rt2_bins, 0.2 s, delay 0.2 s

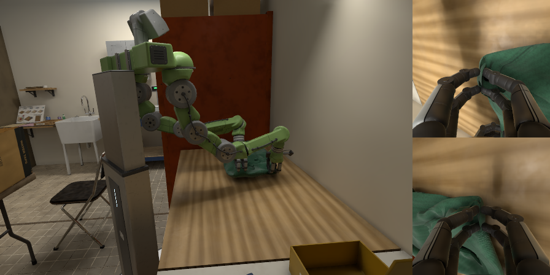R 587 -321 38, 25 31 -92, -58 -72 -39, 0, tips 19 -9 145, 18 6 144, -18 7 144, -18 -9 145. L 406 -247 74, -26 -32 -91, 57 71 -42, 1, tips 18 8 144, 18 -9 145, -18 -7 144, -18 7 144. Base. Camera -421 -941 533, 63 74 -25, 75 -66 -5

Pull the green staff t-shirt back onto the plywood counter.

0 128 127 127 128 128 128 255 128 128 128 128 128 128 128 128 128 128 128 128 126 125 123 130 128 128 255 128 128 128 128 128 128 128 128 128 128 128 128 128 128 128
